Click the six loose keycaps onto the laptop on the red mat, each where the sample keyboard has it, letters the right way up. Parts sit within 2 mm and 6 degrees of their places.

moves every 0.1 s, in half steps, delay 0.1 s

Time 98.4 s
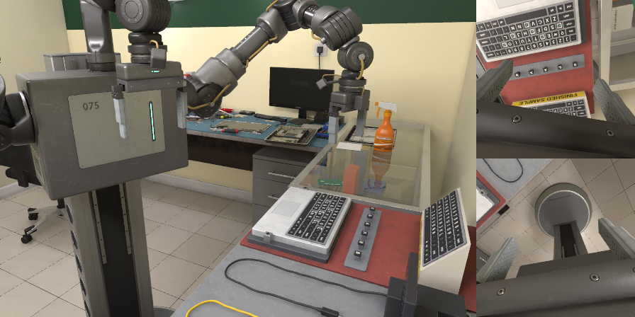C520 R456542414500600500421500438110e402462379 L571565478500600500579500562110e537478529

hold
B498500495
B494500483
B488500466
L496498498 B483501451
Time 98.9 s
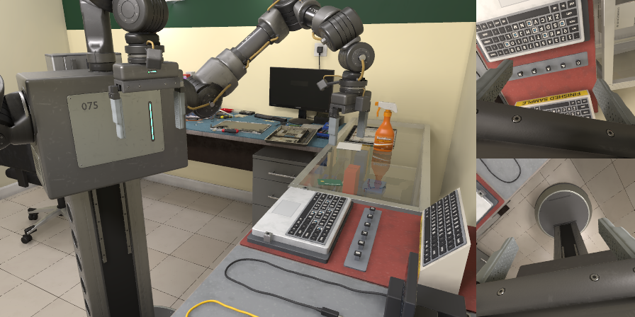C520 R454542414500600500419500441110e399462380 L570565474500600500580500559110e537478527

R494498499 L496496496 B479501439
B477501433
B475502431
B476502433
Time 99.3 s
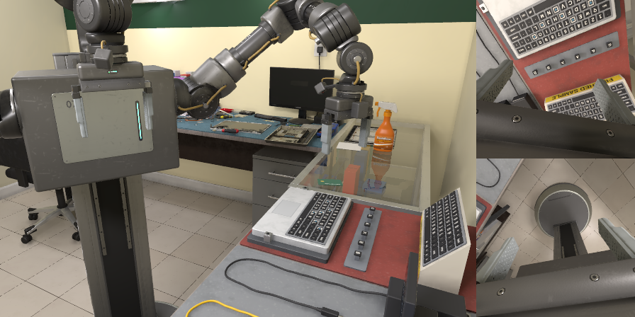C520 R434542414500600500409500459110e372462394 L560565448500600500591500541110e540478506

R499500502 B479501442
B483501454
B488501467
R504500498 L503502501 B494500483
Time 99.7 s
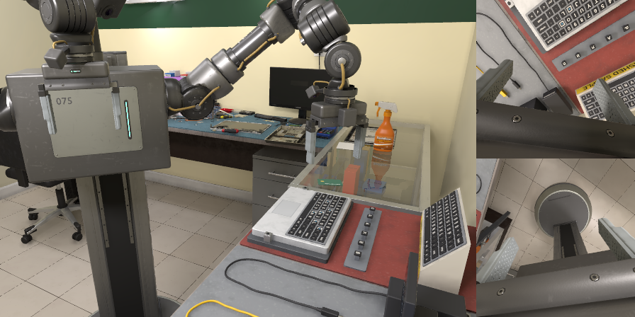C520 R420542417500600500404500472110e358462404 L551565434500600500596500528110e539478495

R504500500 L504502503
hold
hold
hold
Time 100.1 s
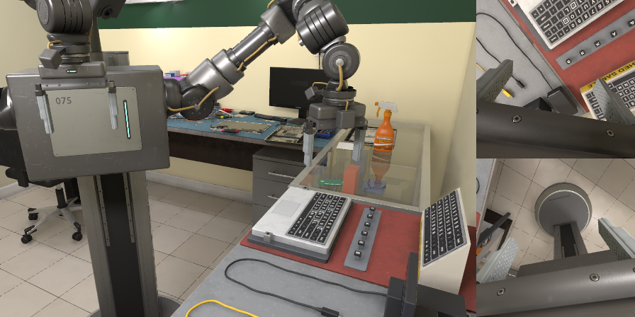C520 R420542418500600500404500473110e355462407 L550565432500600500596500527110e538478493

R497500499
hold
hold
hold
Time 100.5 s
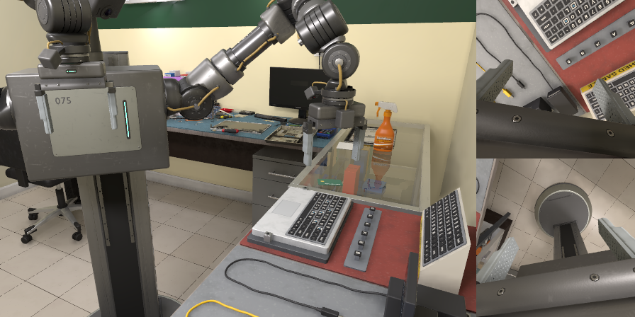C520 R420542418500600500404500473110e355462407 L550565432500600500596500527110e538478493

hold
hold
L515510526500514500460
L534522557500530500460
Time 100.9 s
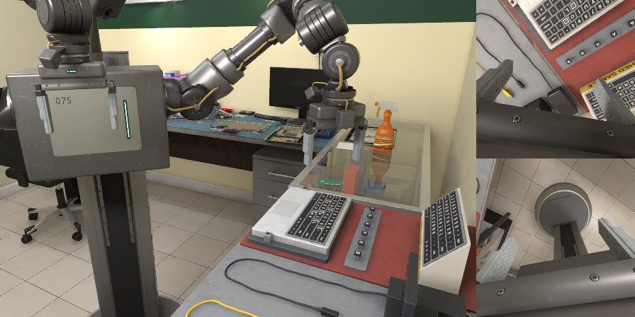C520 R420542418500600500404500473110e355462407 L550565433500600500597500526110e538478493

L553536583500542500460
L562542597500544500460
L564550600500546500460
L562554601500546500460
